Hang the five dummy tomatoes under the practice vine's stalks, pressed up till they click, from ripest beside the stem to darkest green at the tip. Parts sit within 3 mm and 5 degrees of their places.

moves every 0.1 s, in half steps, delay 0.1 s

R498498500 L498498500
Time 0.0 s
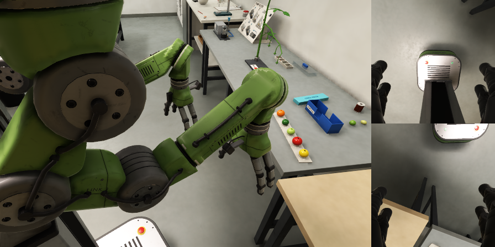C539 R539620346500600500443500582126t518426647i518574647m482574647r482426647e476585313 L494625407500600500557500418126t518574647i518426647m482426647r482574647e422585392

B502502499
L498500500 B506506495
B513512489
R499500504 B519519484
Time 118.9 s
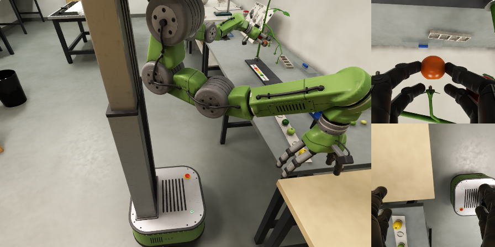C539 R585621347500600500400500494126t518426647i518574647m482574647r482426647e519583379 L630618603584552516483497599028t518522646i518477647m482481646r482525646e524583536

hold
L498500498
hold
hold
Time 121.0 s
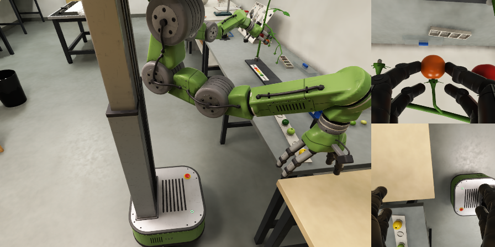C539 R585621347500600500400500494126t518426647i518574647m482574647r482426647e519582379 L631615602583553516483497598028t518522646i518477647m482481646r482526646e525582536

L500468498
L500468498
hold
hold
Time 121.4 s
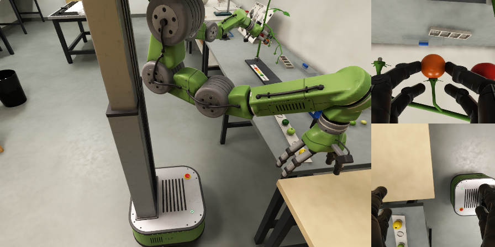C539 R585621347500600500400500494126t518426647i518574647m482574647r482426647e519582379 L630614602583553516483498598028t519522646i518478647m482481646r482526646e525582536

L499500496
L500506498
hold
L502504498
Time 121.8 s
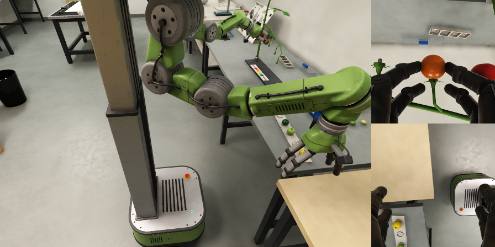C539 R584621346500600500400500494126t518426647i518574647m482574647r482426647e519582379 L630614602584551516483497598028t518522646i518478646m482481646r482526646e525583536

hold
hold
Lt500489495i500525490
Lt500514499i500490500
Lt500517499
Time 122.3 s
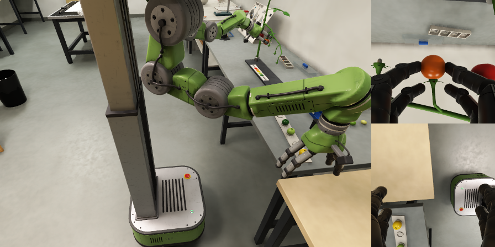C539 R584621346500600500400500494126t518426647i518574647m482574647r482426647e519583379 L630614602584552516483497598029t518522646i518477646m482481646r482526646e525582536

Lt500519499i500489500
Lt500506500i500491500
Lt500494501i500499500
Lt500490502i500502500
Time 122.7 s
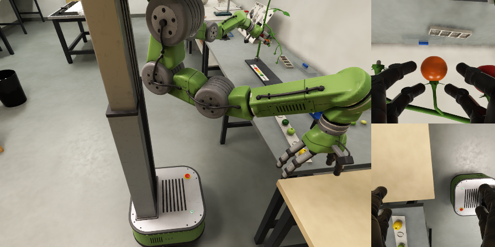C539 R585621347500600500400500494126t518426647i518574647m482574647r482426647e519583379 L631615602584552516483497598057t518540645i518468646m482481646r482526646e525582536

Lt500492501i500504500
Lt500496501
hold
hold
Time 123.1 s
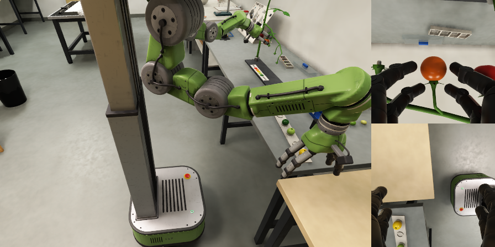C539 R584621346500600500400500494126t518426647i518574647m482574647r482426647e519583379 L631615602584552516483497598044t518530646i518470646m482481646r482526646e525583536

hold
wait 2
L497496497
L497496495
hold
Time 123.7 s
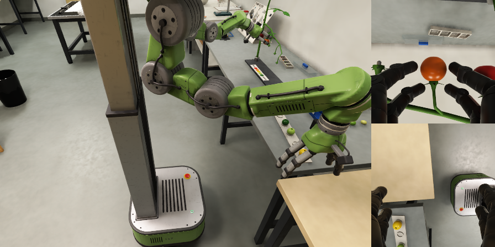C539 R584621347500600500400500494126t518426647i518574647m482574647r482426647e519583379 L631615602584552516483497598043t518529647i518470646m482481646r482526646e525583536

hold
hold
L486496497m500490500r500504500
L471496494
L448498487
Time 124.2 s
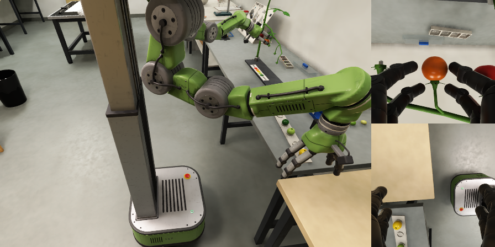C539 R585621347500600500400500494126t518426647i518574647m482574647r482426647e519583379 L630615602584552516483497598043t518529647i518470646m482479646r482526646e524583535

L429500476
L418504455
L416508433
L438512409
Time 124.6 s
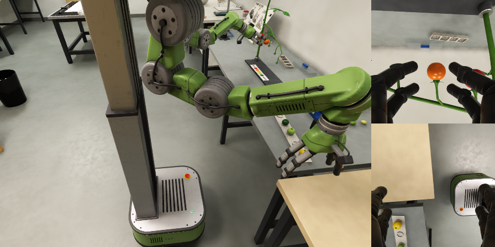C539 R584621347500600500400500494126t518426647i518574647m482574647r482426647e519582379 L617615597584552517482497598043t518529647i518470646m482471646r482530646e514591528

L464516394
L486518386500506500500
L497520385498510500500
L502520386498510500500
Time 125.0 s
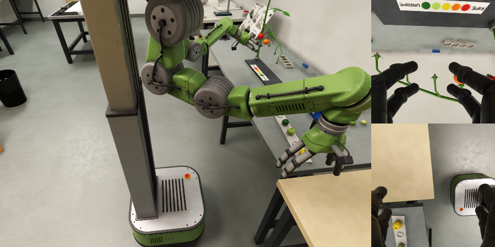C539 R584621346500600500400500494126t518426647i518574647m482574647r482426647e519582379 L608618576584552516483497598043t518529647i518470646m482471646r482530646e502599512

L502520386500512502500
L503518384500512502500
L500518385498514500500
L500520385498514500500
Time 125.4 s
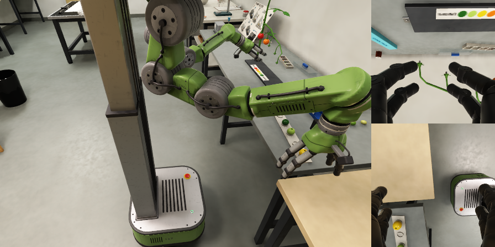C539 R585621346500600500400500494126t518426647i518574647m482574647r482426647e519583379 L609623552584553510490497599043t518529647i518470646m482471646r482530646e495603500

L502520386500514502500
L502518388500514502500
L502518388498516500500
L500520387498516502500
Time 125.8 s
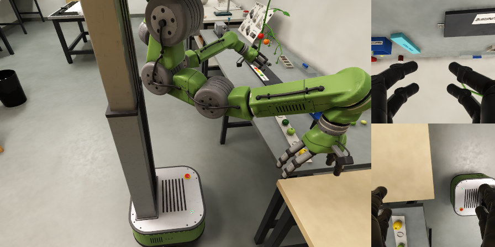C539 R585621346500600500400500494126t518426647i518574647m482574647r482426647e519583379 L609627528584554502499497600043t518529647i518470646m482471646r482530646e488604494

L500520387498516502500
L500518387498516502500
L498520387498518502500
L498518387500518500500
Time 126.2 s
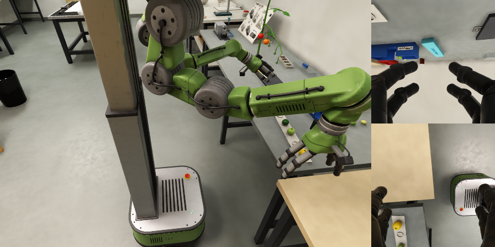C539 R585621346500600500400500494126t518426647i518574647m482574647r482426647e519583379 L610631504583555493510498599043t518529647i518470646m482471646r482530646e483605491

L498518389500516502500
L498518389498516502500
L498518389498516502500
L498518389498516502500
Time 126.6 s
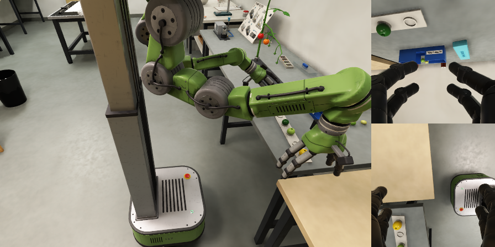C539 R585621346500600500400500494126t518426647i518574647m482574647r482426647e519583379 L610635480582555484521498598043t518529647i518470646m482471646r482530646e482605491

L498516387498516502500
L498518387500514502500
L498518387500514502500
L498518389498514502500
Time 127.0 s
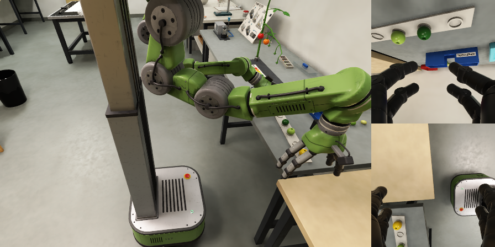C539 R585621346500600500400500494126t518426647i518574647m482574647r482426647e519583379 L610639456579556475531499595043t518529647i518470646m482471646r482530646e485606491

L498518389498512500500
L498516389500510500500
L498516389500510502500
L497516393498510502500
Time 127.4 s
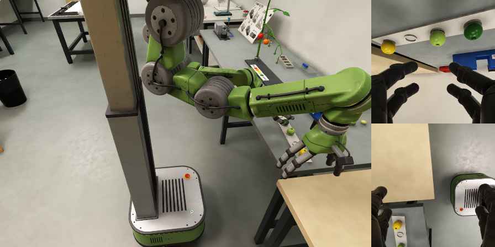C539 R585621346500600500400500494126t518426647i518574647m482574647r482426647e519583379 L610643433576557469538499592043t518529647i518470646m482471646r482530646e493606486

L497516399
L498514416500504500500
L498508434
L497506456
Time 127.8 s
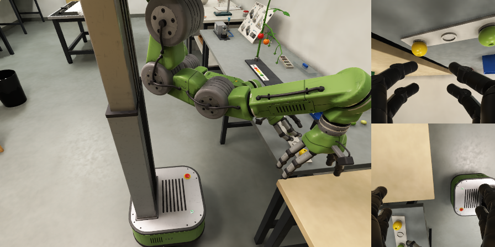C539 R585621346500600500400500494126t518426647i518574647m482574647r482426647e519583379 L610647411575557465542500591043t518529647i518470646m482471646r482530646e501605478

L496502472
hold
hold
L498500502
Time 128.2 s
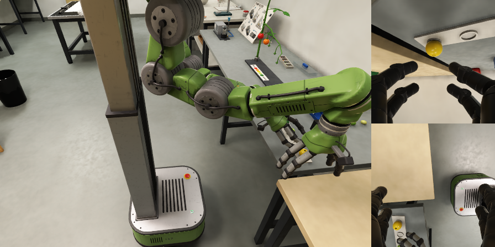C539 R585621346500600500400500494126t518426647i518574647m482574647r482426647e519583379 L610648404574557465543500590043t518529647i518470646m482471646r482530646e503605475

hold
L500500502
L506506499
L513514497
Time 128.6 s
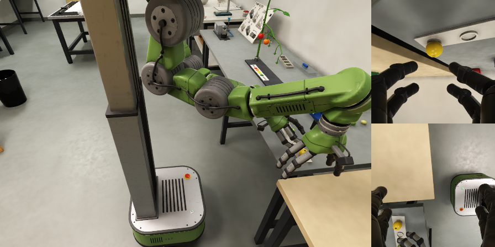C539 R585621346500600500400500494126t518426647i518574647m482574647r482426647e519583379 L610648404574557465543500590043t518529647i518470646m482471646r482530646e503605475

L525526489500500502500
L534538485
L538540484
L534538487
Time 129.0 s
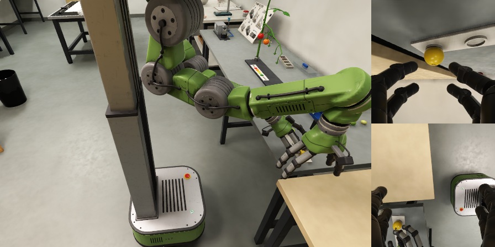C539 R585621346500600500400500494126t518426647i518574647m482574647r482426647e519583379 L616655401574558465543500590043t518529647i518470646m482471646r482530646e509604471

L524526491
L513514495
L504504499
hold
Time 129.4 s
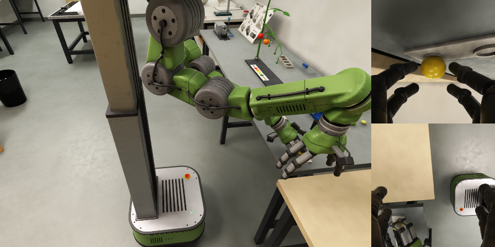C539 R585621346500600500400500494126t518426647i518574647m482574647r482426647e519583380 L621660399574558465543500590043t518529647i518470646m482471646r482530646e515602467

hold
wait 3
L500500502
L499500504
hold
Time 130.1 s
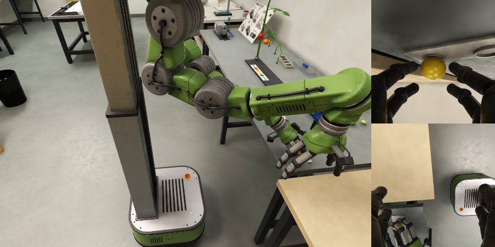C539 R585621346500600500400500494126t518426647i518574647m482574647r482426647e519582379 L621660399574558465543500590043t518529647i518470646m482471646r482530646e516602466

hold
hold
L498496500t500494500i500505500m500505500r500495500
Lt500489500i500511500m500510500r500489500
L496494499t500488500i500511500m500511500r500488500
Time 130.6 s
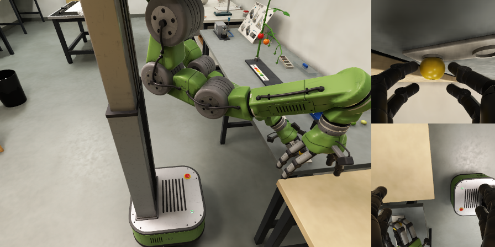C539 R585621346500600500400500494126t518426647i518574647m482574647r482426647e519583379 L621660399574558465543500590038t518526647i518472646m482473646r482528646e516602466

L496496501i500511500m500511500r500488500
L498498502t500493497i500508497m500506498r500494498
Lt500482492i500525490m500519491r500481491
Lt500471485i500539479m500531481r500469481
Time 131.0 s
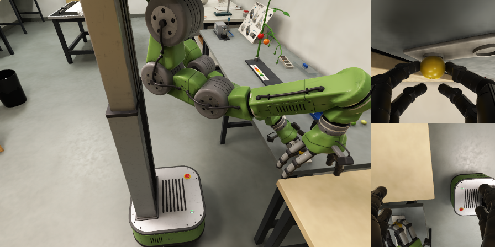C539 R585621346500600500400500494126t518426647i518574647m482574647r482426647e519582379 L621660399574558465543500590030t518522647i518476647m482484645r482515646e516602466

Lt500470484i500542476m500530481r500470481
Lt500468484i500544476m500524486r500476486
Li500544476r500477487
hold
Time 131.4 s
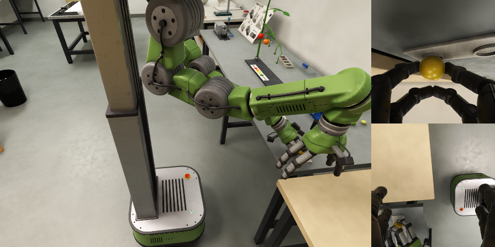C539 R585621346500600500400500494126t518426647i518574647m482574647r482426647e519582379 L621660399574558465543500590028t518520646i518477646m482495640r482505641e516602466

Lt500474489i500537483m500516492r500484491
Lt500477491i500533486m500493505r500508505
Lm500485506r500515505
Lm500485505
Lr500512503
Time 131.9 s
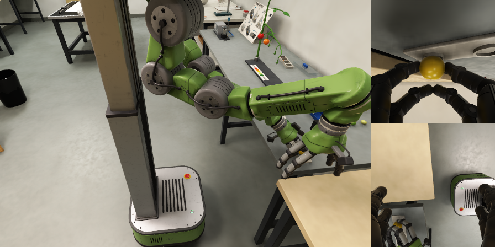C539 R585621346500600500400500494126t518426647i518574647m482574647r482426647e519583379 L621660399574558465543500590028t518521646i518477646m482490644r482510644e516602466

Lr500510501
hold
hold
hold
